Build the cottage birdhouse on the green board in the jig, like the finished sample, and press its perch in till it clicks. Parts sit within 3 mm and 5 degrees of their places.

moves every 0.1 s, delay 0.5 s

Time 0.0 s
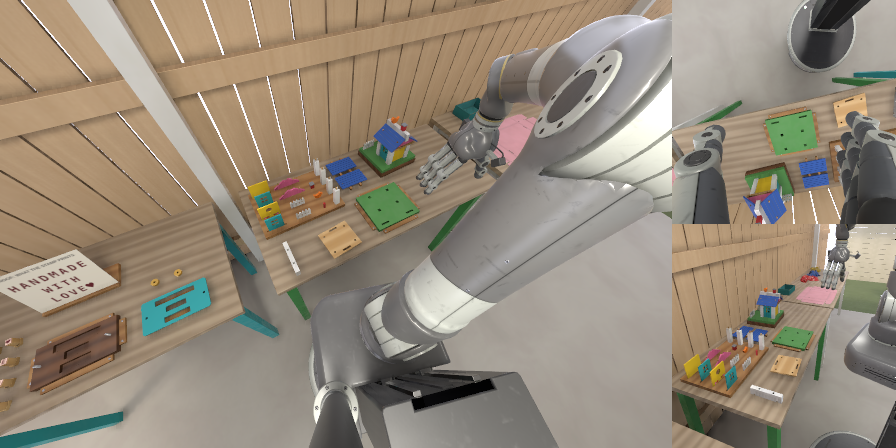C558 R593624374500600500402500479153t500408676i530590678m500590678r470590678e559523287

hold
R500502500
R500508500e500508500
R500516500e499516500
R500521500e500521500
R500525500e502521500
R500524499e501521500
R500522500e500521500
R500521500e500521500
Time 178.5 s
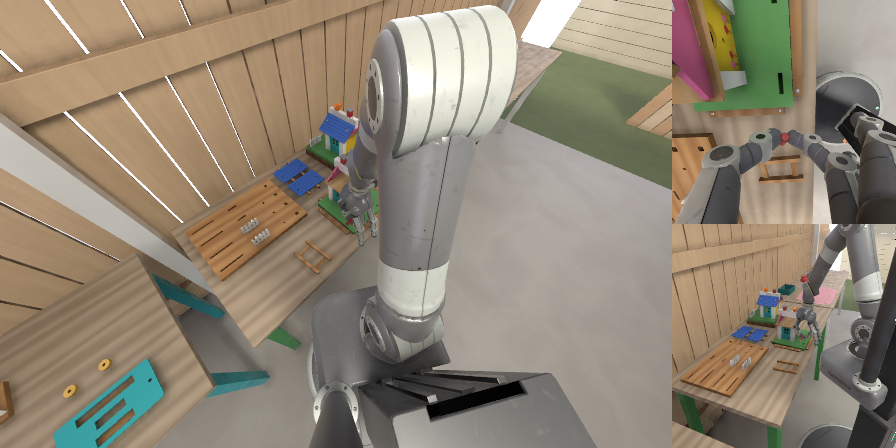C558 R520672367490599504551509415005t500485675i530596676m500513677r470595676e526525304

R518511516501528519500e533512522
R517512518501527521500
R515513520501525522500
R512514522502523524500
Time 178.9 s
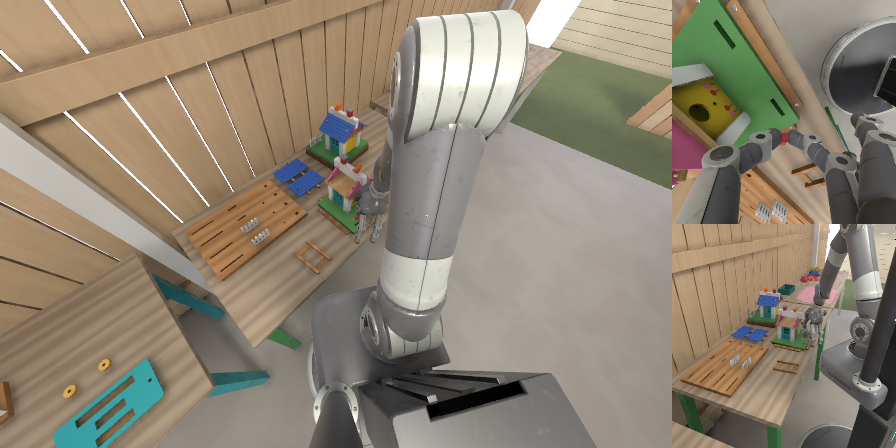C558 R530676373475596514503515401005t500485675i530596676m500513677r470595676e534528311

R509514523502522524500
R502511523502517520500
R492507523502510514500
R488504518501504507500
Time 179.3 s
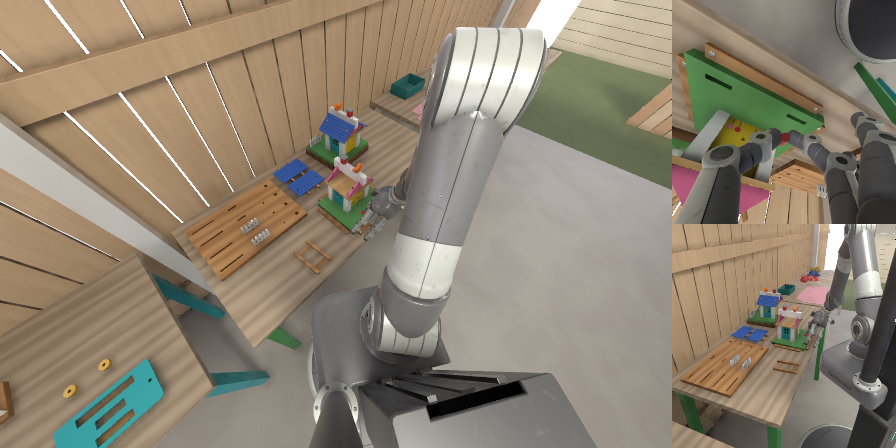C558 R537682382456585529458509410005t500485675i530596676m500513677r470595676e548535322

R490501511
R493500505501500501500t500522489i500499500m500464479r500499501
R495500503t500517493i500497501m500471485r500496502
Rt500511495i500496501m500478490r500494502
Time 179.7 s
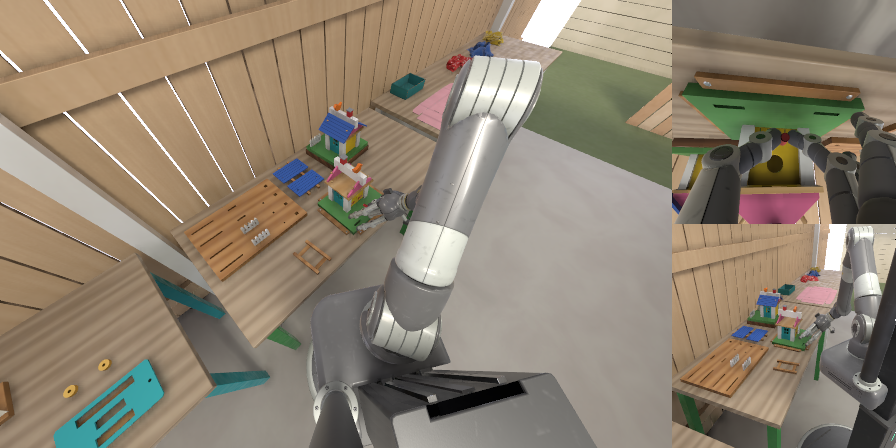C558 R537686392442569543436494424005t500485675i530596676m500513677r470595676e559546333

Rt500510496m500480491r500497501
Ri500499500r500501500
Ri500502499r500503499
hold
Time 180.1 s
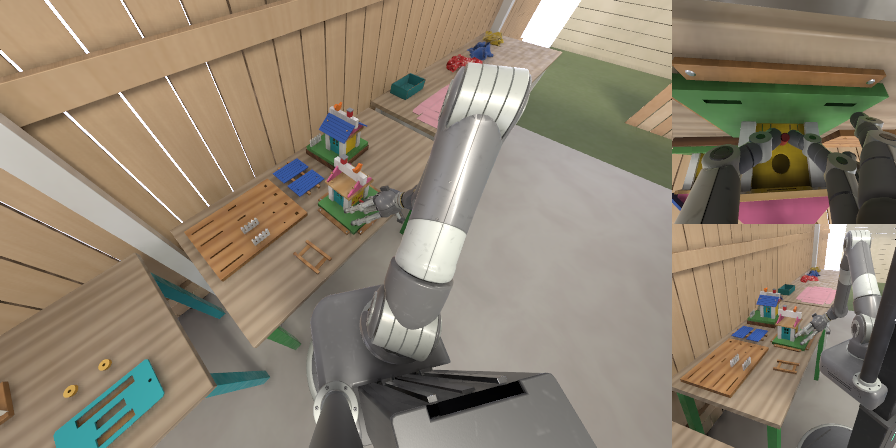C558 R534687395441568544435493424005t500485675i530595677m500513677r470594676e559547335

hold
Ri500502500m500481491r500502499
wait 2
R498499504499500499500
R495499507
R494499506499500499500
R495500504
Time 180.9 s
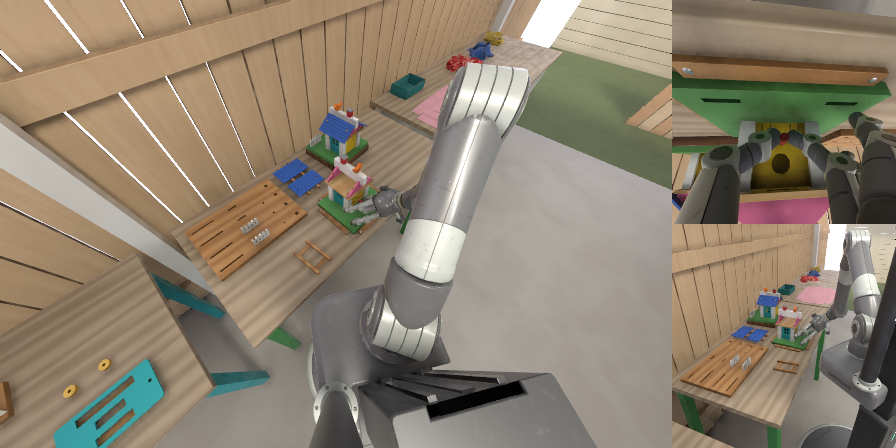C558 R534687396441567544435493424006t500484675i530595677m500513677r470594677e559547335

R497500504
R496500504
R496500504
R496499503
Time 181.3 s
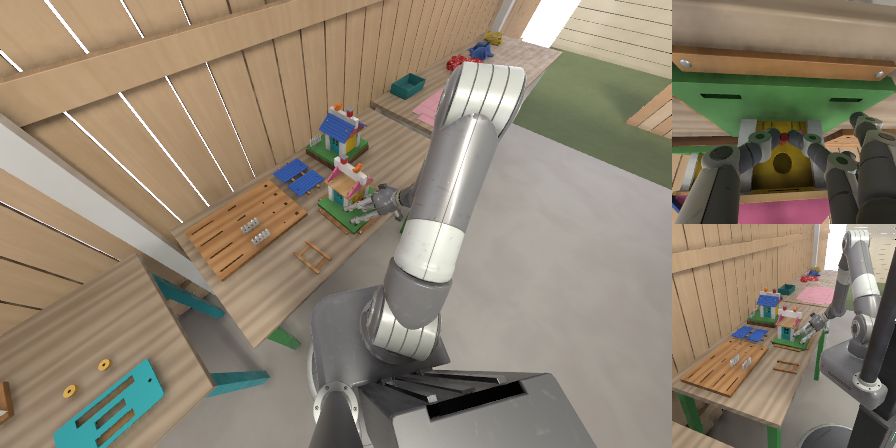C558 R532686398442569543435493424006t500484675i530595677m500513677r470594676e557547335

Rt500514494i500500499m500476489
R497500502t500517492m500472486
R498500502t500520491m500469483
Rt500522489m500465480
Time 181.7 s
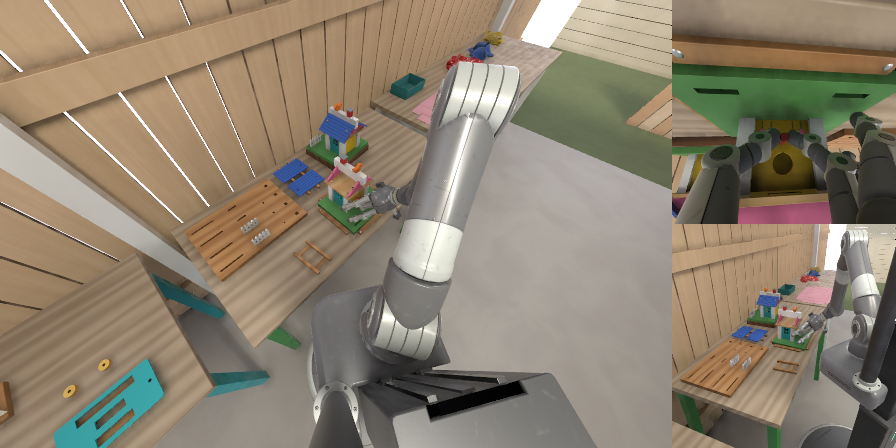C558 R531687399442569543435493424006t500484675i530595677m500513677r470594676e556547336

Rt500526487m500460475
R499500500
R501500498
R502500497
R503500497t500521490i500498501m500466481r500499501
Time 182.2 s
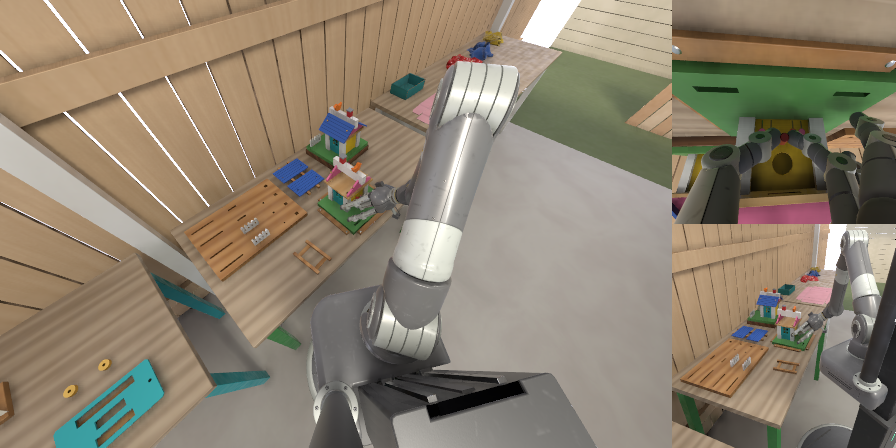C558 R531686400442569543435493424005t500485675i530595676m500513677r470594676e555547336

R504500497t500515494i500495502m500473487r500495502
R504500496t500512495m500479490r500496502
Rt500515493i500499501m500474487r500499500
Rt500518491i500502500m500470484r500502499
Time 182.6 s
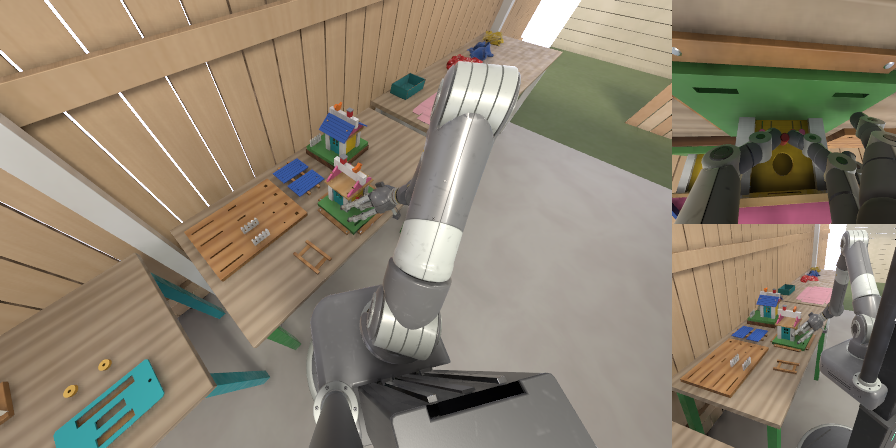C558 R531686399442569543435493424005t500485675i530595676m500513677r470594676e556547336

Rt500521490i500503499m500467481r500503499
Rt500524488m500463478
Rt500519491m500470484
R501500500t500506498m500489496r500499500
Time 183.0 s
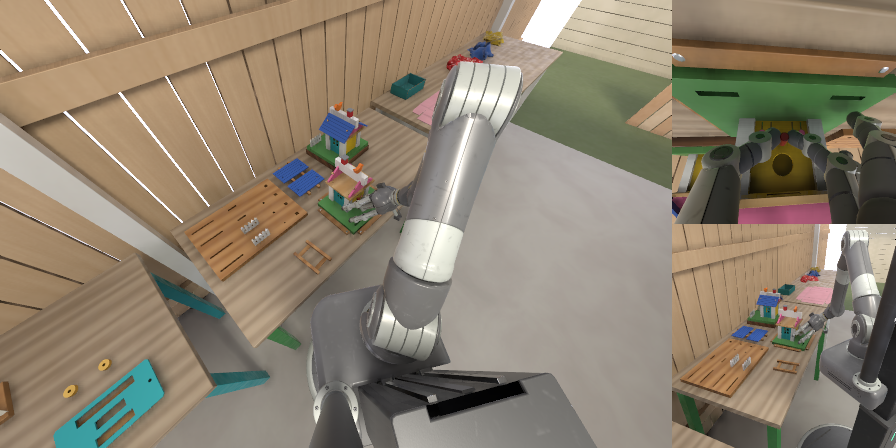C558 R532687398442569543435493424006t500484675i530591678m500513677r470591678e557547336

R500500501t500499500i500499501m500501500r500498500
Rt500498500m500502500
Rt500497500m500503500
Rt500496500m500503500
R501499498t500496500i500509495m500503500r500510496
R507499493t500488500i500520489m500511500r500520490
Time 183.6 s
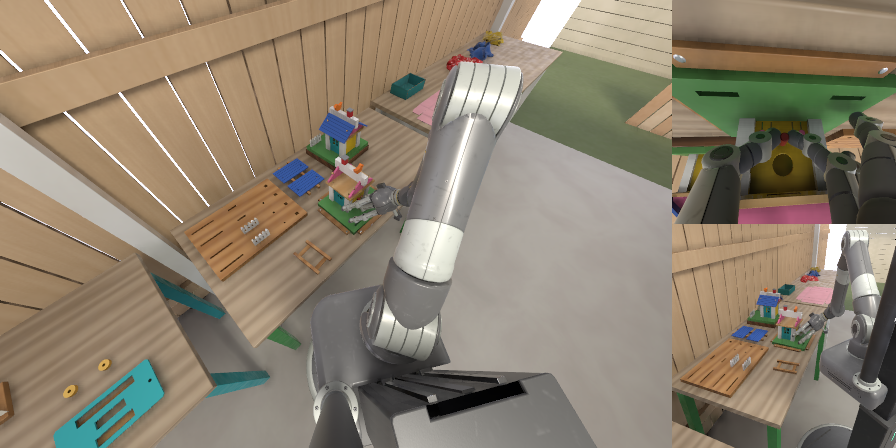C558 R532687398442569543435493424007t500484675i530594677m500514678r470593677e556547336

R514498486500499499500t500481500i500522487m500519500r500517491
R520491477501495493500t500474500i500518488m500525500r500518488
R521482471501490487500t500472500i500513490m500527500r500514489
R515473472502484481500t500478500i500509493m500521500r500512491
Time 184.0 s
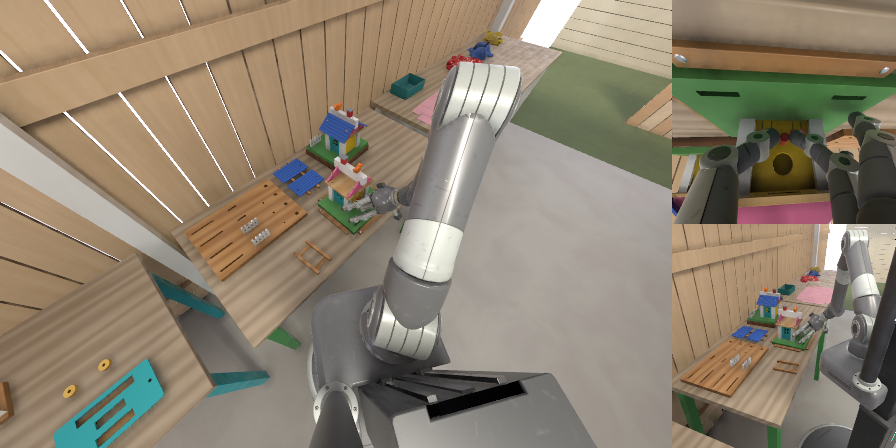C558 R532687398442569543435493424014t500481675i530593678m500518678r470592677e556547336

R505469476502479477500t500486500i500506495
R495469480502476476500r500504497
R488470482503475478500
R482472484503474480500i500502498
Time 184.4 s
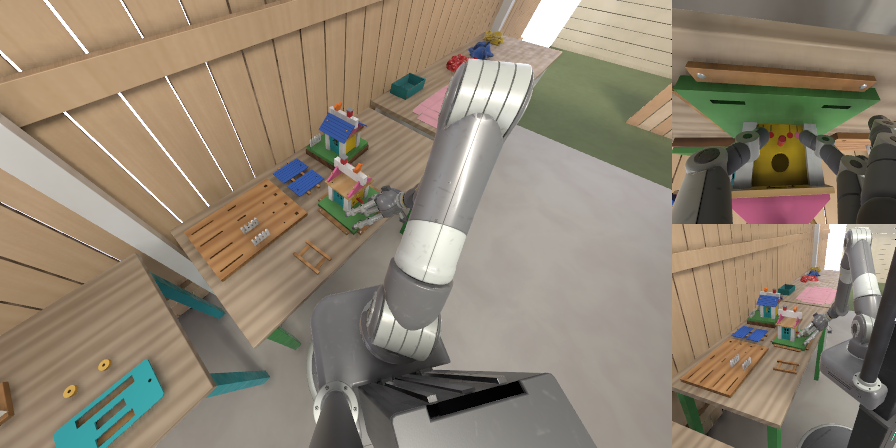C558 R539684390445573541439499421056t500460676i530617664m500539678r470614665e556541328

R476474485502472481500
R470477486502471483500
R466479487502471485500
R463482488502470487500
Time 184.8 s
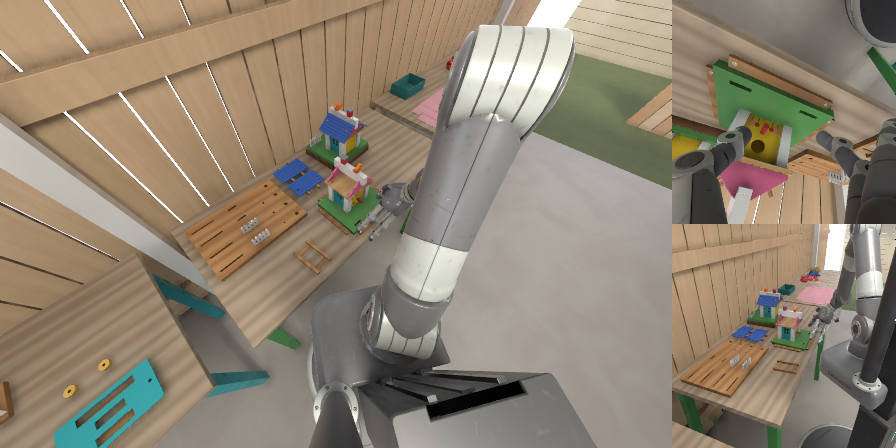C558 R541671380460587530470518406089t500443676i530623659m500555678r470624657e544527308

R459484489502470489500
R457488489502471491500
R456490489502471492500i500503497
R454492491502471493500
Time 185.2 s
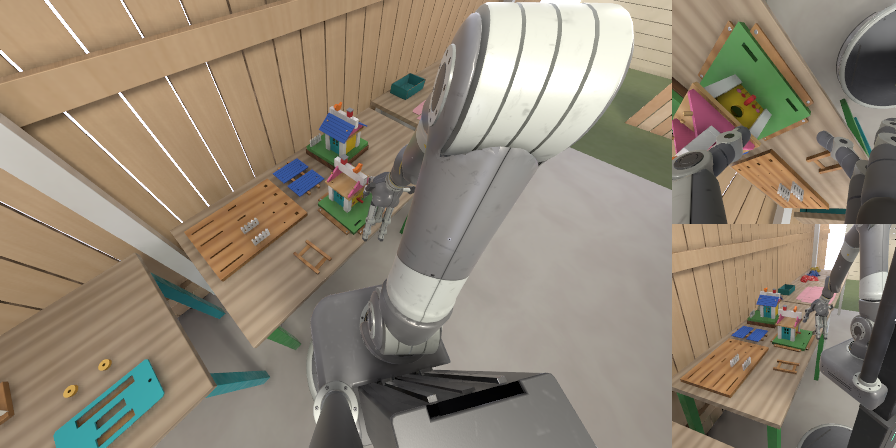C558 R530661373474595520517525405090t500442676i530622659m500556678r470624657e537521292

R452494492502471493500
R451498492502471494500
R450500492502472495500
R450501492501472496500
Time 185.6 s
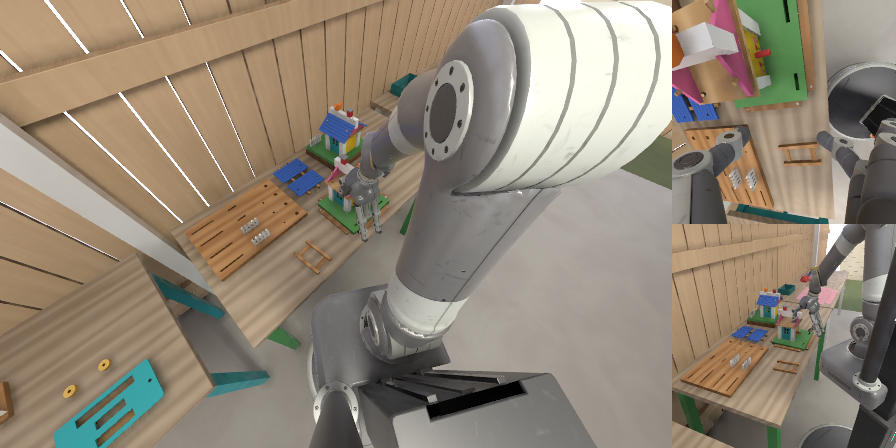C558 R512654367483597514561522424090t500442676i530622659m500556678r470624657e534520285

R450503494501472496500
R450506494502473496500
R449508495502473496500
R449510495501472496500
